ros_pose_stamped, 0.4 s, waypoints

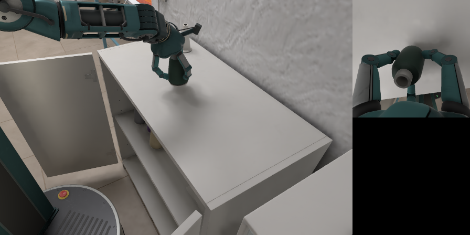R 403 397 867, 22 26 -94, -3 -96 -28, 55, tips 0 -36 152, 29 17 152, -33 19 152. Camera 570 -262 1287, -19 72 -67, 97 26 1
pose: {position: {x: 0.4028, y: 0.3968, z: 0.8674}, orientation: {x: -0.984, y: 0.032, z: -0.106, w: 0.138}}
gripper: {position: 0.0549}
thumb: {thumb_x: 0.0000, thumb_y: -0.0359, thumb_z: 0.1518}
index: {index_x: 0.0292, index_y: 0.0169, index_z: 0.1517}
middle: {middle_x: -0.0326, middle_y: 0.0188, middle_z: 0.1520}

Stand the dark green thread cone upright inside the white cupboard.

pose: {position: {x: 0.2818, y: 0.3171, z: 0.9009}, orientation: {x: -0.974, y: -0.145, z: -0.109, w: 0.138}}
gripper: {position: 0.0399}
thumb: {thumb_x: 0.0000, thumb_y: -0.0202, thumb_z: 0.1470}
index: {index_x: 0.0097, index_y: 0.0057, index_z: 0.1434}
middle: {middle_x: -0.0124, middle_y: 0.0075, middle_z: 0.1445}
